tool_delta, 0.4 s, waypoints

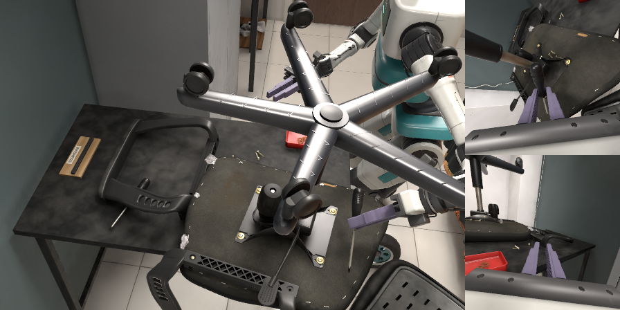R 156 1017 1275, -74 0 -67, -67 0 74, 18. L 307 910 673, -72 68 14, 66 61 44, 21. Base. Camera 1845, 1 72 70, 100 -2 0

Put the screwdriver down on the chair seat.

R500500500 L493530500491492548479
